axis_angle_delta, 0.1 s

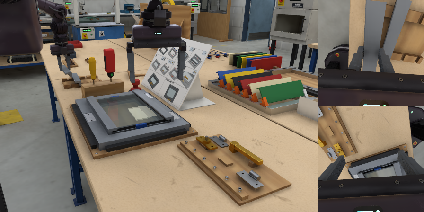R 376 -242 268, 0 0 -100, -96 26 0, 110. L 260 652 102, 1 1 -100, 100 6 1, 30. Base. Camera 96 -838 452, 40 84 -37, 90 -43 0

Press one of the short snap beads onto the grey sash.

right position: 0.0 0.0 0.0
left position: -0.7 -4.5 0.9; rotation: -0.06 0.03 1.00 9.0; gripper: 1.8
base: 0.0 0.0 0.0
